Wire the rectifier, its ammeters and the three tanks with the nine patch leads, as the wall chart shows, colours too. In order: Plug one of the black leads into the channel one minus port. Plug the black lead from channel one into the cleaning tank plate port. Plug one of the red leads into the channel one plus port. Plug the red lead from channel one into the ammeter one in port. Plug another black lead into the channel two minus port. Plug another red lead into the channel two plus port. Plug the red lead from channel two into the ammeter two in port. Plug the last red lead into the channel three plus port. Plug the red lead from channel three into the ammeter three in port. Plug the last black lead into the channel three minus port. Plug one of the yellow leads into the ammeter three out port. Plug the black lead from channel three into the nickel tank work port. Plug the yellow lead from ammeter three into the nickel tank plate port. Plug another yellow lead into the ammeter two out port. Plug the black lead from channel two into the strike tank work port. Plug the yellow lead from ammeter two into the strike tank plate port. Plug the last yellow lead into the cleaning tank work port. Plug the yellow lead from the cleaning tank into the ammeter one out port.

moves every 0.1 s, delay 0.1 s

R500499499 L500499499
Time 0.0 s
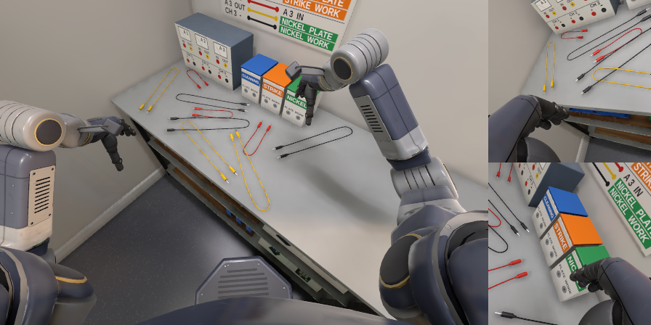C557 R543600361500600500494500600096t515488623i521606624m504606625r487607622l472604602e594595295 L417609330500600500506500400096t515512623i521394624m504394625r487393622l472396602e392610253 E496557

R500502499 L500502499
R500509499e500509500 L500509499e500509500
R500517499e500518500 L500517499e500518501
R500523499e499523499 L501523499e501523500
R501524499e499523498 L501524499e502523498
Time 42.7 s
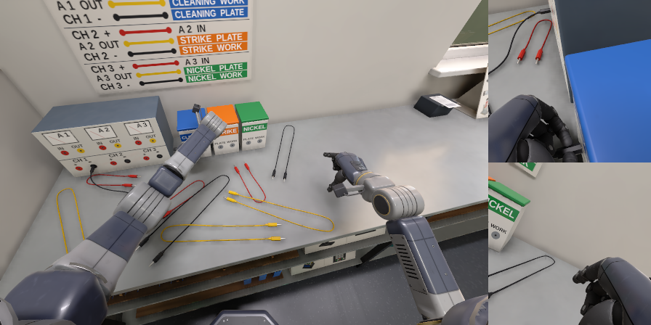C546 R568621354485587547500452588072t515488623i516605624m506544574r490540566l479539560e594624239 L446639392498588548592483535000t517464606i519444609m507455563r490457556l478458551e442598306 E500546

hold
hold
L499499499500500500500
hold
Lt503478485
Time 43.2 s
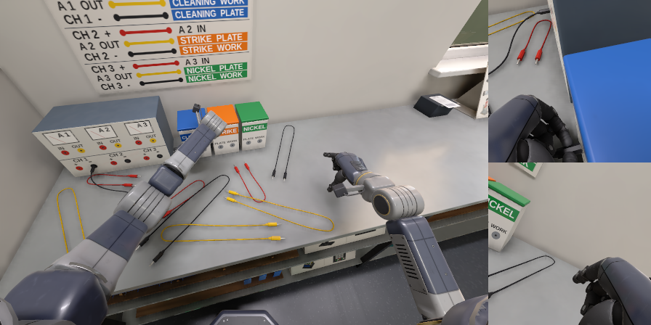C546 R568621354485587547501452588072t515488623i516605624m506544574r490540566l479539560e594624239 L446639393499588547592483535000t517464606i519444609m507455563r490457556l478458551e442598307 E500546

L500499498
Lt503479486i505521484
Lt501489494i502511493
Lt500501500i500501500
Lt500502500i500499500
Lt501503500i500497500
Lt500504500i500496499
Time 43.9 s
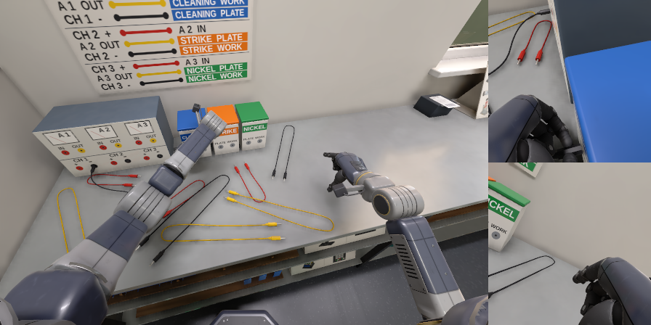C546 R568621354485587547500452588072t515488623i516605624m506544574r490540566l479539560e594624239 L446639393498588548592483535001t516465606i518443609m507455563r490457556l478458551e442598307 E500546

L500500499t500506501i499493499m500501503r500502502l500501502
Lt500503500m500501506r500501503l500501503
Lt501501500i500497499r500502507l501503504
Lt501499500m499500506r500500505l501501505
Li500501500m499500506r500501503
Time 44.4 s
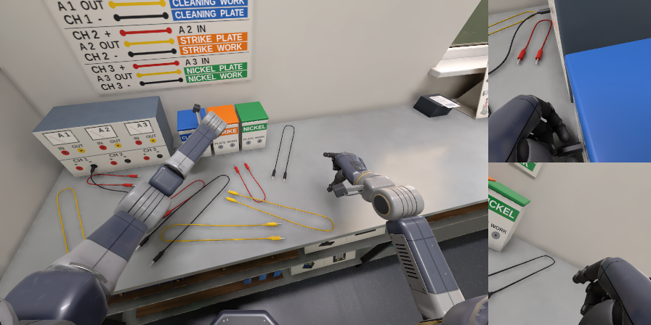C546 R568621354485587547501452588072t515488623i516605624m506544574r490540566l479539560e594624239 L446639393498588548592483535009t517470606i518436608m507456568r490459561l478461555e442598307 E500546

Lr500500502l500500503
Lm500500502r500500502
Lt500501500i500499500m500500501r500500502l500500502
L500495494t500502500r500500502
L502489485501499500500
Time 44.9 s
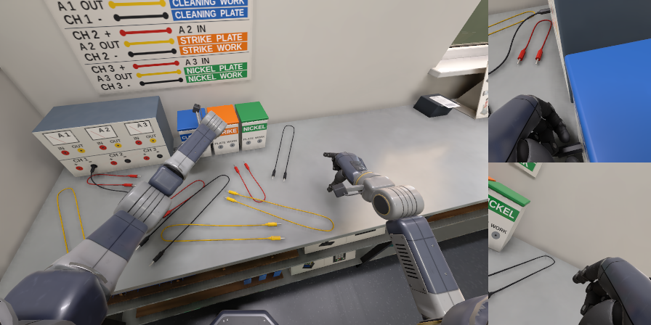C546 R568621354485587547501452588072t515488623i516605624m506544574r490540566l479539560e594624239 L446639392498588548592483535008t517470606i518436608m506456573r490459564l478461559e442598307 E500546

L502484477501503500500r500501501
L502482472500509500500
L499483470500517501500
L496486469500525503500
L491490469500529503500e464522470
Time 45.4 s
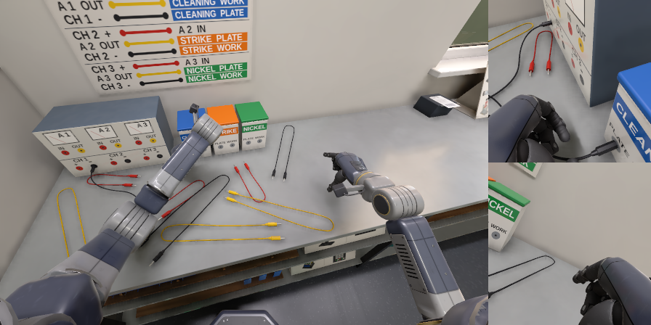C546 R568621354485587547501452588072t515488623i516605624m506544574r490540566l479539560e594624239 L447630379507587548597484516010t517471606i518435608m506456574r490460566l478461559e433607300 E500546

L486493471500530503500e463520465
L481497474500530503500e466519461
L478499477501530503500e470518457
L476500480501530502500
L474501483502530502500
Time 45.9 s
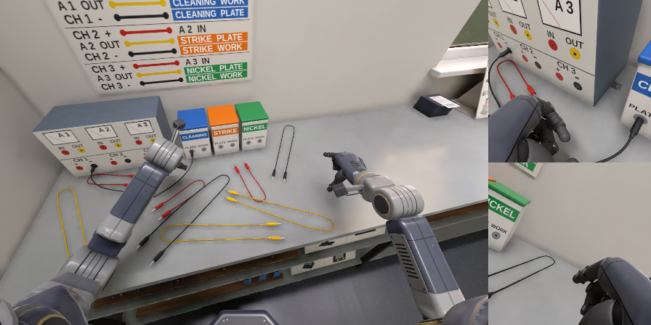C546 R568621354485587547500452588072t515488623i516605624m506544574r490540566l479539560e594624239 L439628365527588539591490460010t517471606i518435608m506456574r490460566l478461559e414619279 E500546

L473503485502530502500
L472504487502528502500e486505463
L471504489502527502500e485500470
L469504491502526501500e486496478
L468504494502524501500e485493485
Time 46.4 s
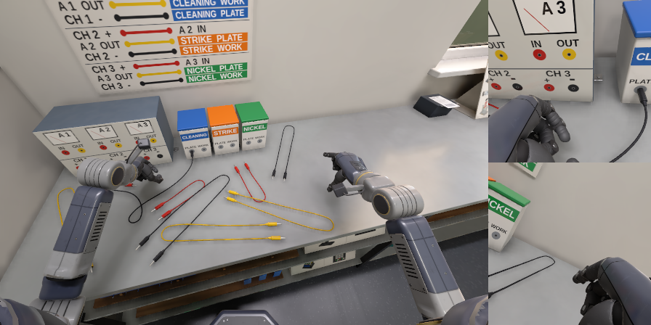C546 R568621354485587547500452588072t515488623i516605624m506544574r490540566l479539560e594624240 L424630357542588523557494418010t517471606i518435608m506456574r490460566l478461559e405624258 E500546

L466505496503523501500e483489491
L464506498502523500500
L461506500502522500500
L458507503502519500500
L456509505502517500500
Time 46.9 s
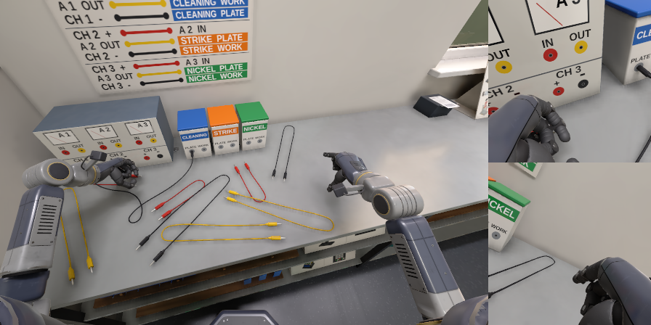C546 R568621354485587547500452588072t515488623i516605624m506544574r490540566l479539560e594624240 L404633356548587507518498402010t517471606i518435608m506456574r490460566l478461559e396617254 E500546

L460509506502513500500
L466508506502509500500
L474508505501505501500
L482507503500502501500
L490504501500501500500
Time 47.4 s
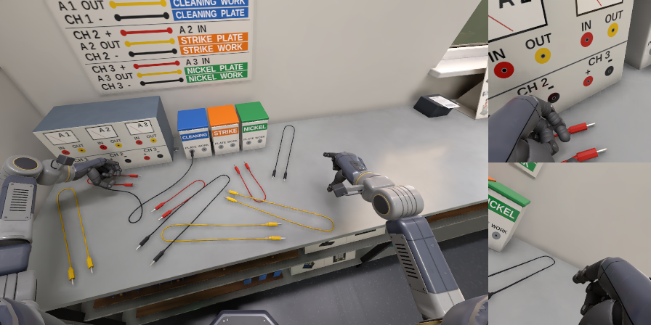C546 R568621354485587547500452588072t515488623i516605624m506544574r490540566l479539560e594624239 L385638359549587500499500400010t517471606i518435608m506456574r490460566l478461559e390607263 E500546

hold
hold
hold
hold
L505504500500501501500t500499500i500501500
L511508501t500496499i500504498
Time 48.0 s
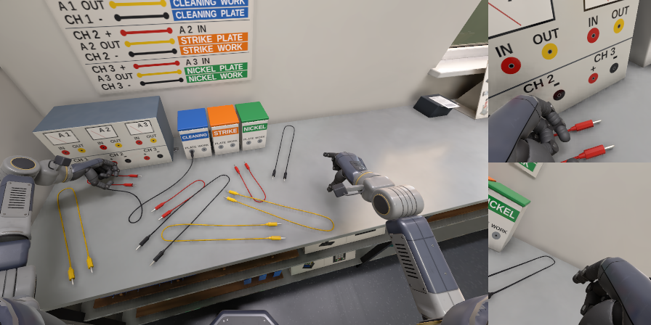C546 R568621354485587547500452588072t515488623i516605624m506544574r490540566l479539560e594624239 L384639360549587499498500400010t517471606i518435608m506456574r490460566l478461559e390606265 E500546

L514512502500502501500t500498500i500502500e503504499
L514514502t501496498i501504498m500500499r500500499l501500499
L512513501500501500500t500501500i500500501m500500501r500500501l501500500
L509512500500501500500t500501500
L504509500m500500501r500500501
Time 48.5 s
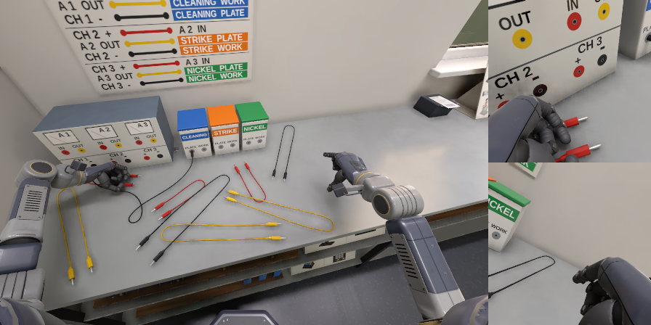C546 R568621354485587547500452588072t515488623i516605624m506544574r490540566l479539560e594624239 L390646361548588498496500400005t518468605i518439607m506456573r490460565l479461559e392609265 E500546

L502506499i500499500
L501503499
L501502499
hold
Lt500500501i499500500
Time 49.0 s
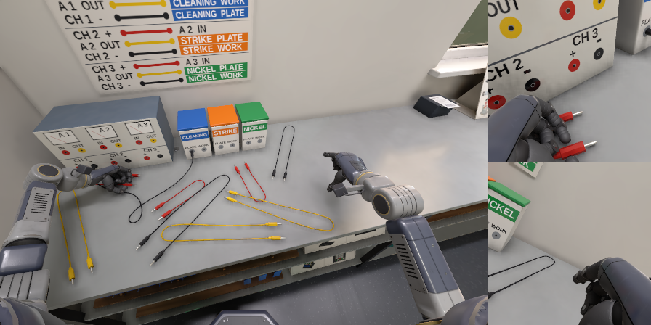C546 R568621354485587547500452588072t515488623i516605624m506544574r490540566l479539560e594624240 L391649361548588498495500400007t518469606i518437608m506457574r490460566l479461559e393610265 E500546

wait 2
Lt500500501
Lt500495500i501504500
hold
Li501505500
Li500504500
Lt499503500i499500500
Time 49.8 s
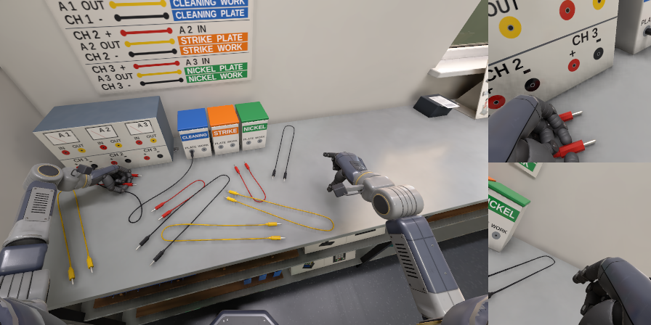C546 R568621354485587547500452588072t515488623i516605624m506544574r490540566l479539560e594624240 L391649361548588498495500400001t518465606i519441608m506457574r490460566l479461559e393610265 E500546

Lt499500499i500502499m500500499r500500499
Lt500496498i501505498m500500497r500500497l500500497
Lt500495498i501506498
Lt500495498m500500497r500500497
Lt500495498i501505498m500500497r500500497l501500498
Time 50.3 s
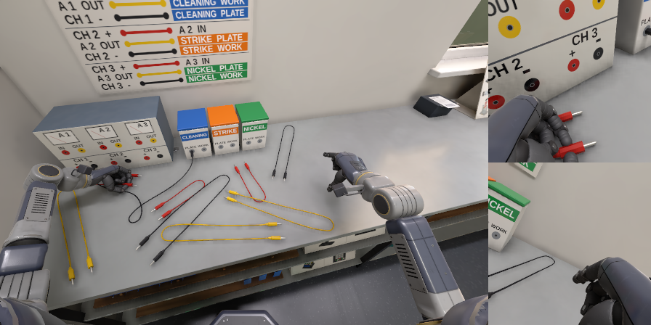C546 R568621354485587547500452588072t515488623i516605624m506544574r490540566l479539560e594624240 L391649361548588498495500400000t518465605i519443607m506457572r490460564l479461557e393610265 E500546

Lm500500497r500500497l501499498
Lm500500497r500500497l501499498
Lt500495498m500500497r500500497l500500498
L501498498
L501494497m500500497r500499497l500500498
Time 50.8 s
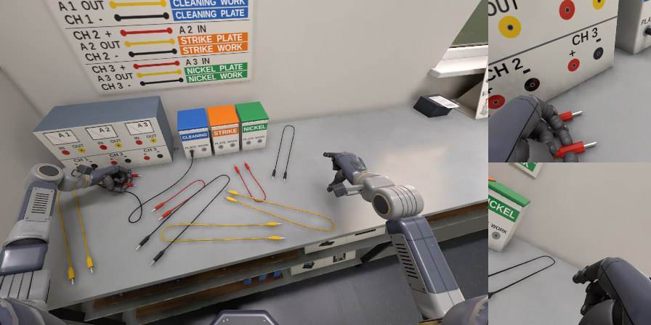C546 R568621354485587547500452588072t515488623i516605624m506544574r490540566l479539560e594624240 L391649361548588498495500400000t518465605i519443607m506456567r490460560l479460554e393610265 E500546

L501488494t500495499m500500497
L502484490t500497499i500503499
L504481486t501498499m500499500r499498500l500499500
L505478482t501498499r499499501
L507475479500499500500m500500502l500500501
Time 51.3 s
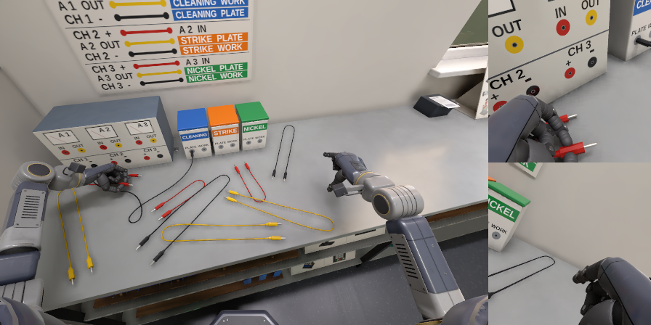C546 R568621354485587547500452588072t515488623i516605624m506544574r490540566l479539560e594624239 L392642356548588498495500400001t517465606i519443608m506456564r490458558l479459552e392611261 E500546

L508472475499497500500t500496499m500500501e498504478
L509469470499496500500t500496498i500504498r500500499e498503476
L510466466499495499500t501495498i501505498m500499499r500499498l500499499e499504476
L511463462498494499500t501495498m500499498
L512460459498493500500t501494497i501506497l500499498
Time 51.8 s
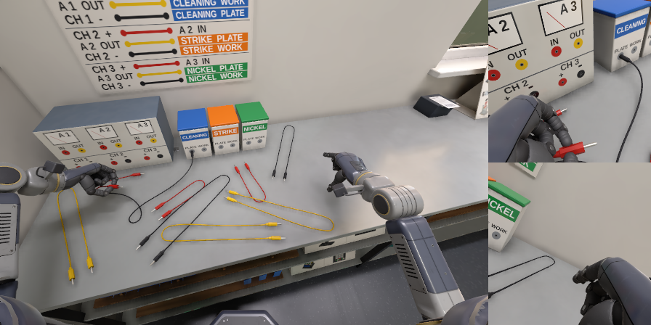C546 R568621354485587547500452588072t515488623i516605624m506544574r490540566l479539560e594624240 L398623338548588501505499400001t517465606i519444608m506455564r490458557l478459552e392614246 E500546

L512458457498492500500
L512458456498492499500t501493497m500500499r500499499e497496479
L512461458498494499500e494492481
L511466462498495499500
L509471468498496499500
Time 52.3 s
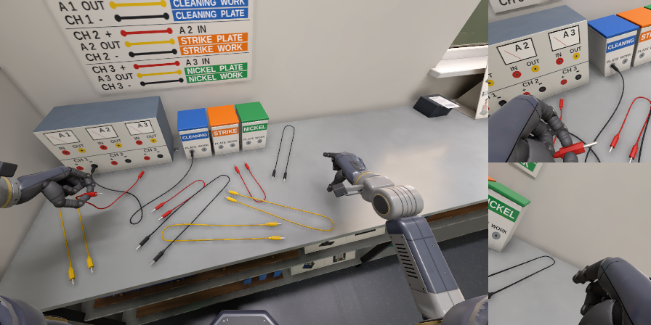C546 R568621355485587547500452588072t515488623i516605624m506544574r490540566l479539560e594624240 L403603317547588505518496402000t517465606i519444608m506455563r490457556l478458551e391613236 E500546

L507476474499497499500
L506480479499498500500
L504485484
L503491490t501495498i501505498
hold
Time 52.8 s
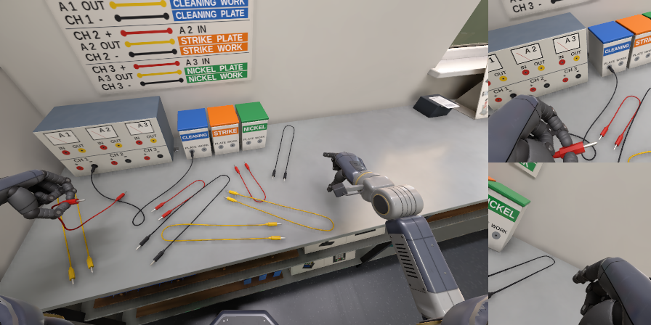C546 R568621355485587547500452588072t515488623i516605624m506544574r490540566l479539560e594624240 L406592306547588506523495403000t517465606i519444608m506455563r490457556l478458551e388609232 E500546

Lt500497499i500503499m500500501r500501500
Lm500501502r500501502l501501502
L500499499m500501503
Lr500501502l501501502
hold
hold
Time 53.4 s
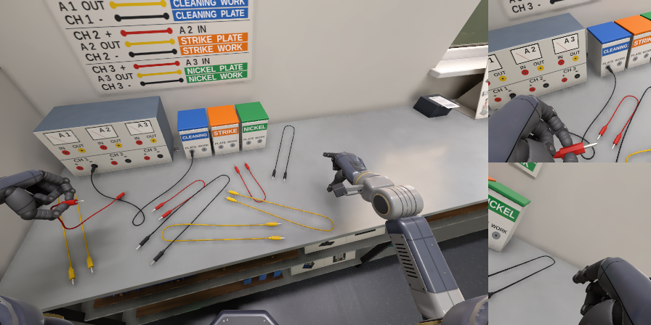C546 R568621355485587547500452588072t515488623i516605624m506544574r490540566l479539560e594624240 L407592305547588506522495403000t517465606i518443608m506456566r490458558l479459553e388609231 E500546

L499498497500495500500
L498497494499490499500
L497496491499486499500e500498490
L496495489498482499500e499496488
L496495488498480499500
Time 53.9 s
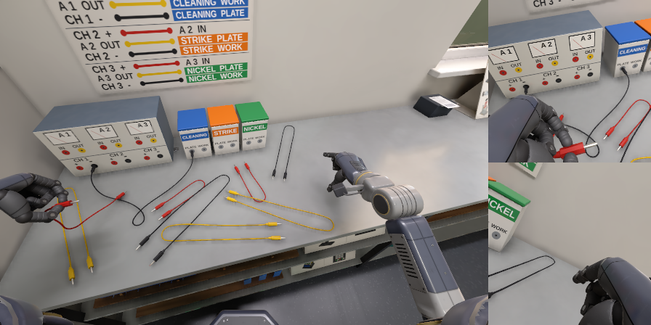C546 R568621355485587547500452588072t515488623i516605624m506544574r490540566l479539560e594624240 L405591303546588513539493408000t517465606i518443608m506456566r490458558l479460553e388609229 E500546

L496495489498481499500
L497496491498485500500m500500501r500500501l500500501
L497498494499489500500
L494502500499493499500
L490508505499495499500
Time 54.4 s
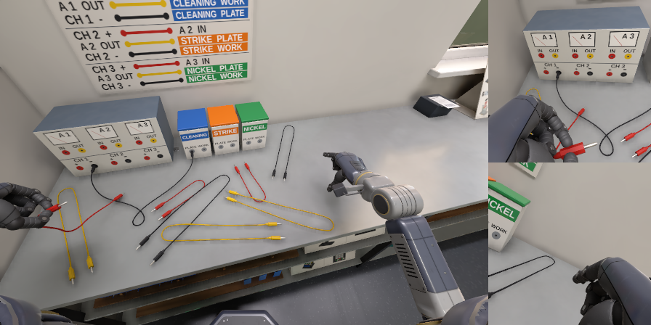C546 R568621355485587547500452588072t515488623i516605624m506544574r490540566l479539560e594624240 L403589299542588523564490424000t517465606i518443608m506456566r490458559l478460554e387607225 E500546

L484514511499494500500
L480519515499492499500
L474524518498489498500e507509502
L469528522497485498500t501496498i501504497r500500499e506508504
L466531525497481498500t501495498m500499499l500499499e505508509
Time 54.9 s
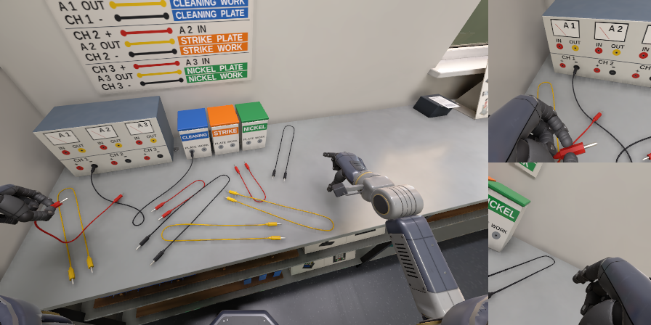C546 R568621355485587547500452588072t515488623i516605624m506544574r490540566l479539560e594624240 L389601309540587528577484438000t517465606i518443608m506456566r490458559l478460554e391612227 E500546

L465533527497479497500i501505497m500499498r500499498l500499498e504508512
L465533527497478497500t501494497i501506497m500499497r500499498e502506515
L465532528498477497500r500499498l500499498e500504518
L465532530498476496500e498501521
L466532531498476496500m500500499e496499525
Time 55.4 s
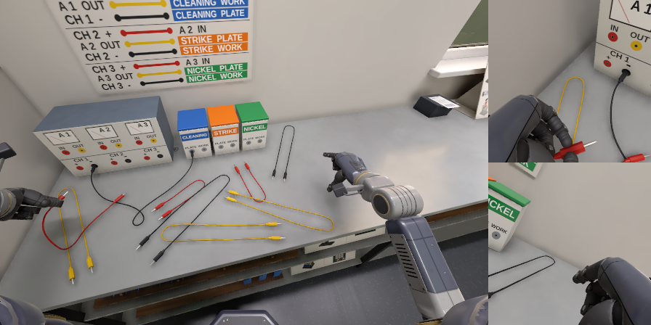C546 R568621355485587547500452588072t515488623i516605624m506544574r490540566l479539560e594624240 L372618324534586537593476471000t518464606i518443608m506455564r490457557l478458552e392614233 E500546

L467530534499477496500r499499499e495496529
L469527536500477496500e495493533
L472523538500479496500e495490536
L477520539500482497500e495487538
L482515537501485498500e497486537
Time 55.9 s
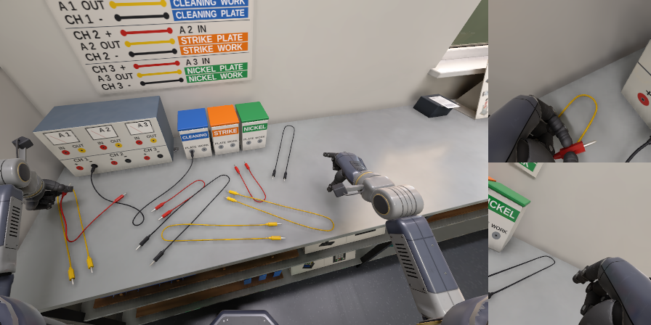C546 R568621354485587547500452588072t515488623i516605624m506544574r490540566l479539560e594624240 L354634344525585547594467511000t518464606i518443608m506455563r489457556l478458551e389611250 E500546

L486510534501488498500e499485534
L490506529501492499500
L493502524501494500500
L496500518
L498499513
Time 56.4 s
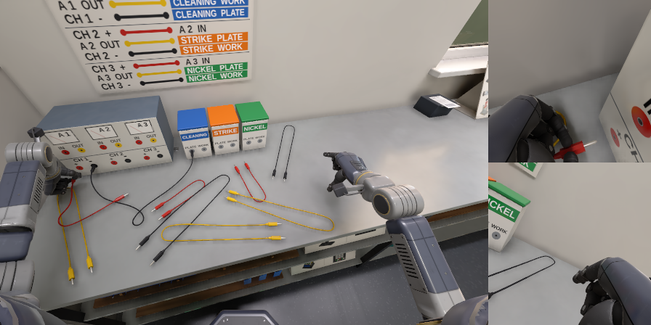C546 R568621354485587547500452588072t515488623i516605624m506544574r490540566l479539560e594624239 L348639361519584551590464526000t518464606i518443608m506455563r489457556l478458551e388603268 E500546

L499499506t500496499i501505497
L500499502t500498499i501503498m500500501r500501501l501501501
Lm500501502r500501502
Lm500501503l501501502
Lr500501502
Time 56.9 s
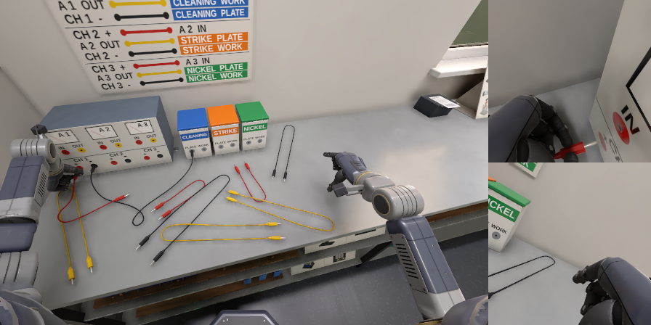C546 R568621354485587547500452588072t515488623i516605624m506544574r490540566l479539560e594624240 L347639364518584551590464526000t518465606i519443608m506456564r490458557l478459552e389601271 E500546

hold
hold
hold
L500499499499500499500
L500498500498501499500
L500498502
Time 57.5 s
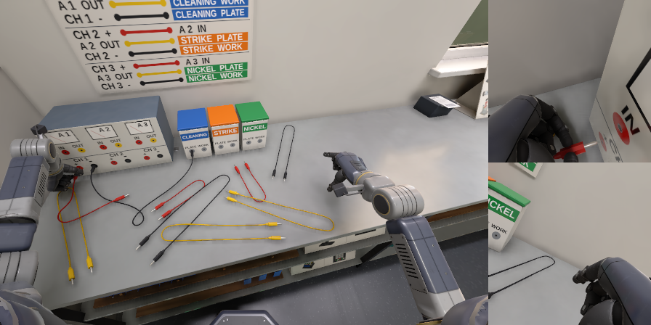C546 R568621354485587547500452588072t515488623i516605624m506544574r490540566l479539560e594624240 L347639364519584551589464526000t518465606i519444608m506456566r490458559l478459553e389600272 E500546

L500499503
L500499503
L500499502
L500499501
L500499501
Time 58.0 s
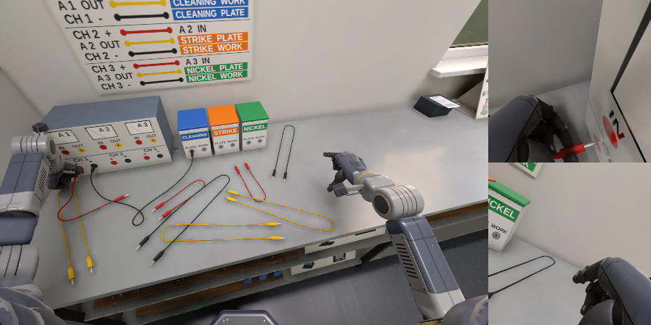C546 R568621354485587547500452588072t515488623i516605624m506544574r490540566l479539560e594624239 L347639365520585550590464526000t518465606i519444608m506456566r490458559l478459553e389599274 E500546

hold
hold
hold
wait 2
L501498499
hold
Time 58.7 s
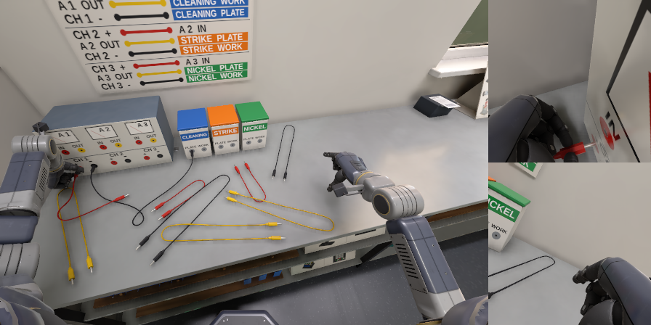C546 R568621354485587547500452588072t515488623i516605624m506544574r490540566l479539560e594624239 L346639366520585550590464526000t518465606i519444608m506456566r490458559l478459553e389598274 E500546

hold
hold
L500498500t501495498i501506497m500500501r500500501l501501501
L500498502t501491496i501509495r500499500
Lt501489495i502511494m500499499r500499499l500500499
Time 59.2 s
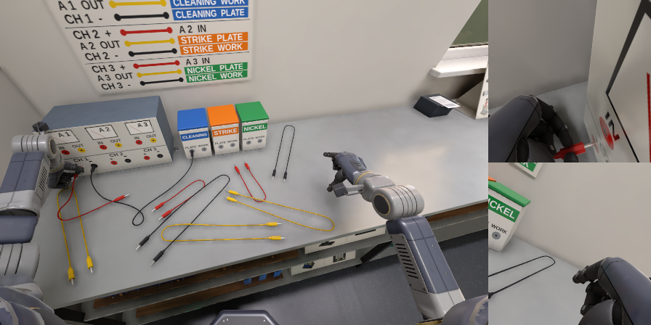C546 R568621354485587547500452588072t515488623i516605624m506544574r490540566l479539560e594624239 L346638366520585550590464526000t518465606i519444608m506456566r490458559l478459553e389598275 E500546

L501499502m500499498r500499497
L500499503t502487493i503513492m500500497l500499498
L501498504t502485491i500516489m500500498
L501498504t504482489i501518487l500499499
L500499503t505480488i505519486
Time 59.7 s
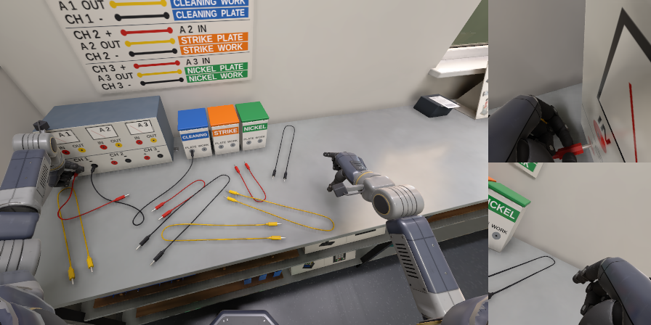C546 R568621354485587547500452588072t515488623i516605624m506544574r490540566l479539560e594624240 L346638367520585550590464526000t516464606i518444608m506456564r490457557l478459552e389597276 E500546

L500498504t505479486i505521484r500499499
L500498504t505478485i505521483m500500499
L500498503
L500498503
L499498504
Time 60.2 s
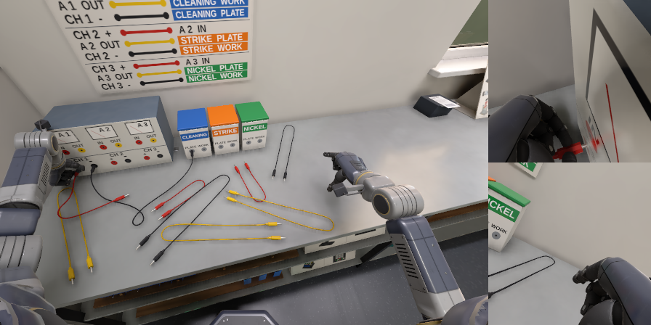C546 R568621354485587547500452588072t515488623i516605624m506544574r490540566l479539560e594624240 L346638369520585549589464526000t516463606i518443608m506455563r490457556l478458551e390596278 E500546

L499498505
L499499506
L499499506
L499498506
L498498507
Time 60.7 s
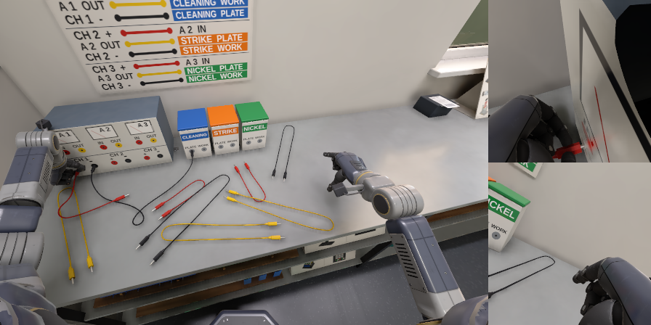C546 R568621355485587547501452588072t515488623i516605624m506544574r490540566l479539560e594624240 L346638370520585549589464526000t515463606i518443608m506455562r490457556l478458551e390596279 E500546

hold
hold
hold
L500498500501500501500
L501498498
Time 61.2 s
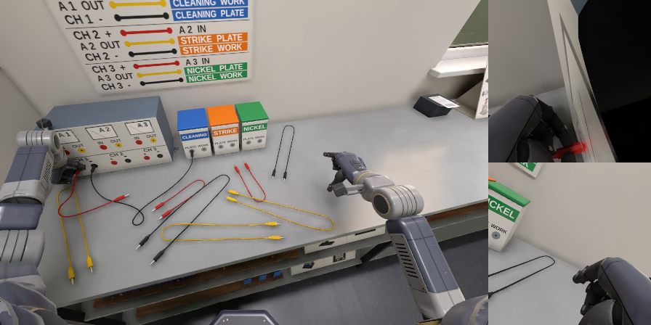C546 R568621355485587547500452588072t515488623i516605624m506544574r490540566l479539560e594624240 L345638371520585549589464526000t515463606i518443608m506455562r490457556l478458551e390595280 E500546

L501498496500500501500
L501498495
L501498495
hold
hold
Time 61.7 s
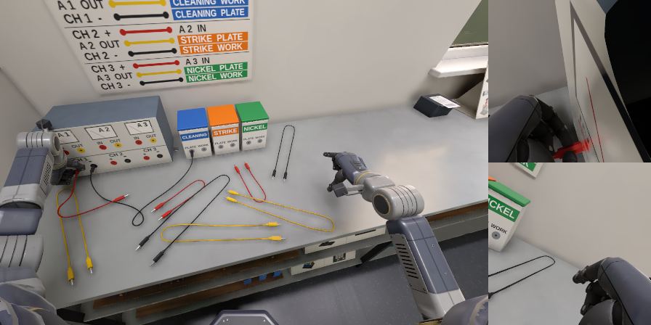C546 R568621354485587547500452588072t515488623i516605624m506544574r490540566l479539560e595624239 L346638369519585550590465526000t517463606i518443608m506455562r490457556l478458551e390597277 E500546

hold
L501498498
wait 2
Lt505479486
Lt503487492i503514490
Lt500498499i500503499
Lt500501500i500499500
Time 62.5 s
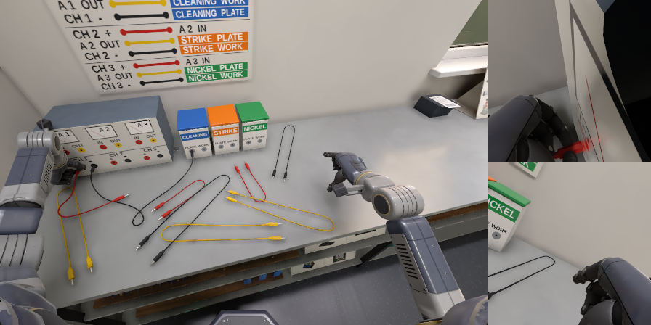C546 R568621354485587547500452588072t515488623i516605624m506544574r490540566l479539560e594624239 L346638369519585550590465526000t517463606i519443609m506455562r490457556l478458551e390596278 E500546

Lt500503500i500497500
Lt500504500i500496500
Lt500506500i499494499m500500502r500501501l500501501
Lt500503500i499496499m500501506r500500503l500500503
Lm500501508r500501504l500501504
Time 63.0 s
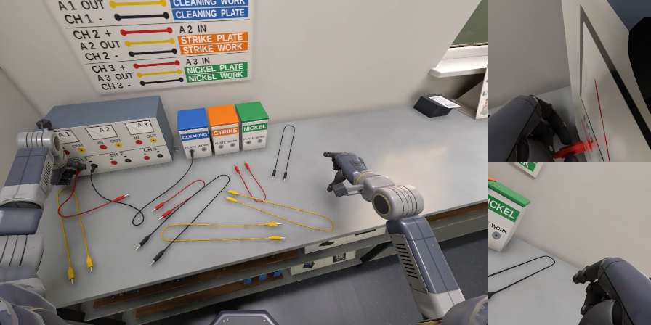C546 R568621354485587547500452588072t515488623i516605624m506544574r490540566l479539560e594624239 L346638369518585550590465526007t517469606i518438608m506455563r490457557l478459552e390596278 E500546

Lm500501507r500504505l501503504
Lm500500506r500502506l501502505
Lm500500502r500500503
Lm500500502r500499503
Lm500500502r500500502l501500502
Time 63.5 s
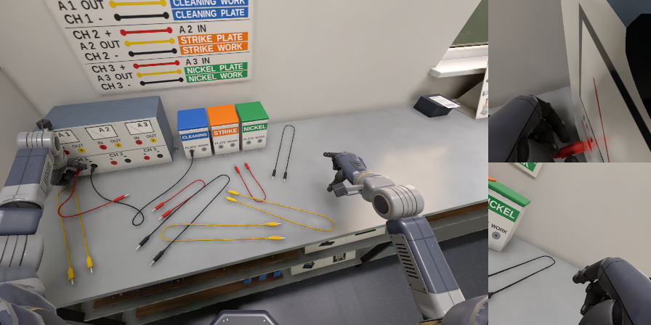C546 R568621354485587547500452588072t515488623i516605624m506544574r490540566l479539560e594624239 L346638369518585550590465526007t517469606i518437608m506457572r490459564l478461558e390597278 E500546

hold
hold
L501499500
hold
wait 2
L502492490t500502501i500499500
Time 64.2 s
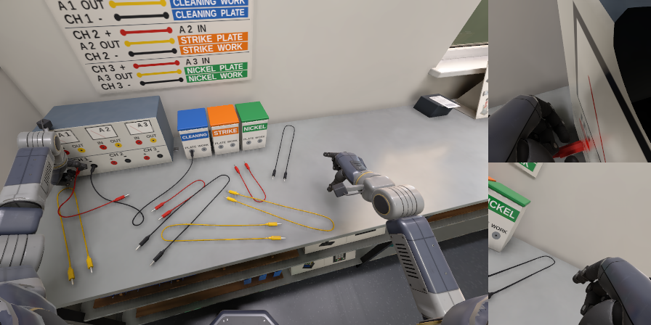C546 R568621354485587547500452588072t515488623i516605624m506544574r490540566l479539560e594624239 L346638369518585550590465526007t517469606i518436608m506457574r490459566l479461560e390596278 E500546

L503485481500501500500
L506480473500506502500t500502500i500499500
L509479468500512503500
L512482467500518505500
L515486469501524507500e496514462
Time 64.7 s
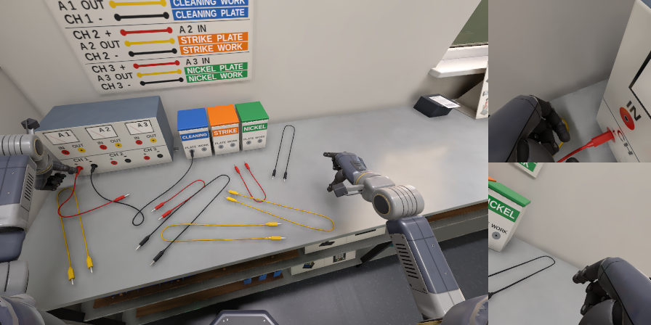C546 R568621354485587547500452588072t515488623i516605624m506544574r490540566l479539560e594624240 L350629355522586547595470511010t517471606i518435608m506457574r490459566l479461560e387604263 E500546

L518492473501526507500e499514463
L520497477502526507500e504515467
L523501481503527507500
L525503485503527506500
L526506489504526505500
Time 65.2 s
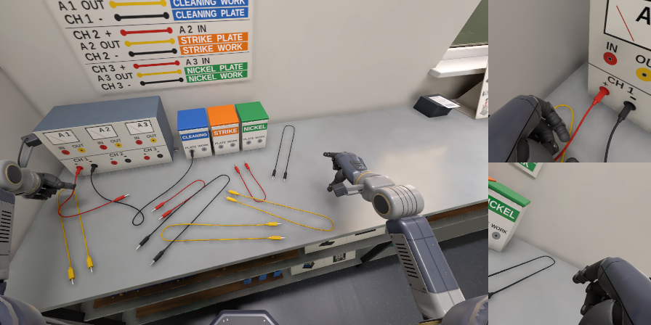C546 R568621354485587547500452588072t515488623i516605624m506544574r490540566l479539560e594624240 L360628344530588538593483466010t517471606i518435608m506457574r490459566l479461560e389611247 E500546

L527508492505526505500
L527510494505525505500e512512483
L527511497505523505500e511510486
L525512499505520503500e511509491
L522512500504517502500
